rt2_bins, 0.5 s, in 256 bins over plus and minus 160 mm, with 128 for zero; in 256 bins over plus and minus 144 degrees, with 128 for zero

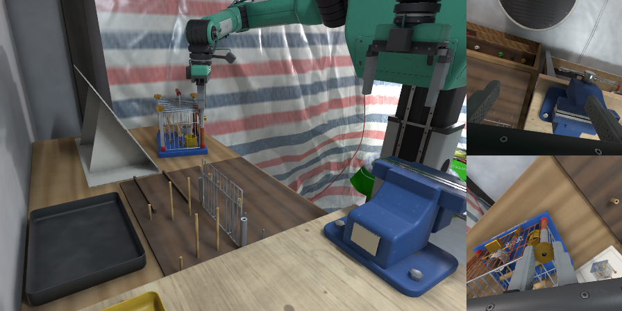R 433 -439 169, 0 0 -100, 62 79 0, 24. L 323 100 283, 0 0 -100, 0 100 0, 110. Base. Camera 911 373 387, -55 -74 -39, -81 59 2

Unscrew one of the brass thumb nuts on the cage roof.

0 128 128 128 128 128 179 223 128 128 128 128 128 128 0 128 128 128
